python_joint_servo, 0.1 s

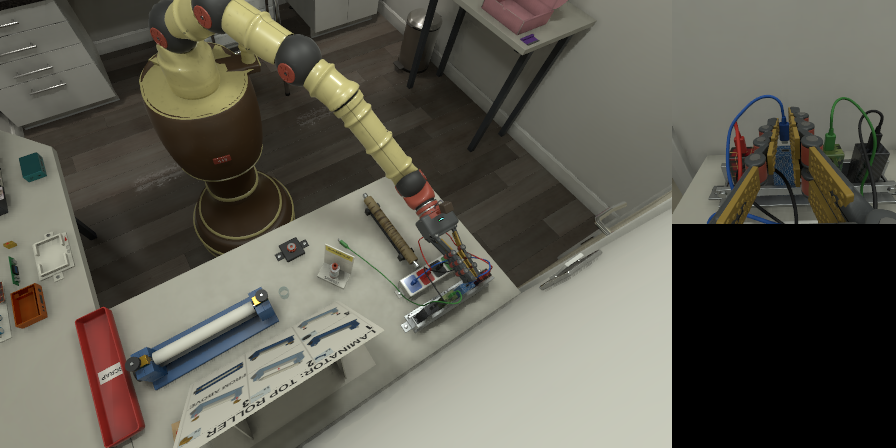R joints -38 58 34 36 -130 38 -38, 909 509 960, 97 15 -18, 15 -99 1, 12. Torso joints 243. Base. Camera 1048 52 1757, -43 21 -88, 37 93 4
arm.servo_j([-0.655, 1.015, 0.598, 0.627, -2.264, 0.666, -0.667])
arm.gripper.move(0.012)
torso.move(0.243)
base.move(0.000, 0.000, 0.000)

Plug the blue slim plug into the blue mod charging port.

arm.servo_j([-0.655, 1.026, 0.607, 0.612, -2.285, 0.681, -0.639])
arm.gripper.move(0.007)
